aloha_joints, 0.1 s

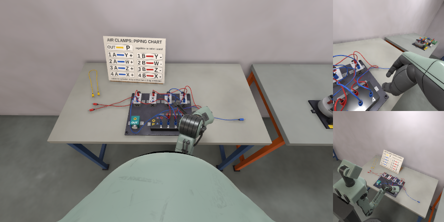R joints 17 -5 139 -12 -92 47, 499 -142 159, 36 17 -92, 48 -88 2, 10, tips 19 35 149, 21 77 150, 8 52 89, -13 49 80. Torso joints 703. Base. Head 0 56. Camera 101 0 811, 56 0 -83, 0 -100 0
[0.303, -0.080, 2.424, -0.204, -1.602, 0.817, 0.09, 0.019, 0.035, 0.149, 0.021, 0.077, 0.150, 0.008, 0.052, 0.089, -0.013, 0.049, 0.080, 0.703, 0.000, 0.000, 0.000, 0.001, 0.977]

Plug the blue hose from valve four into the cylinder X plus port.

[0.440, 0.025, 2.341, -0.075, -1.646, 0.528, 0.09, 0.019, 0.036, 0.149, 0.021, 0.077, 0.150, 0.008, 0.052, 0.089, -0.013, 0.049, 0.080, 0.703, 0.000, 0.000, 0.000, 0.001, 0.977]
